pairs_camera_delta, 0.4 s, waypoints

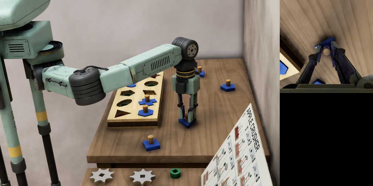R 167 76 1545, 8 91 40, 84 16 -52, 25. Base. Camera 751, -8 -91 -41

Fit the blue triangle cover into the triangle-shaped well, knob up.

position x=+0 y=+1 z=+0 rotation rx=+0.1 ry=+0.0 rz=-0.1 grip=-24 | base forward=+0 left=+0 turn_left=+0.0
